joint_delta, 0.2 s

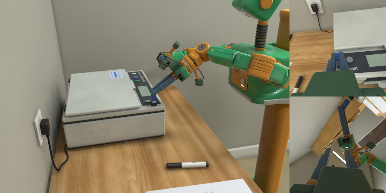R joints 77 45 -72 87 1 38 -127, 452 5 258, 20 95 22, -79 29 -53, 36. L joints 120 36 -102 101 62 -69 73, 539 125 190, 83 1 -56, 0 -100 -1, 8. Torso joints 610. Camera 734 1009 571, -16 -90 -40, -98 20 -4

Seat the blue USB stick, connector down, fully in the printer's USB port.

L494501498503494502505492
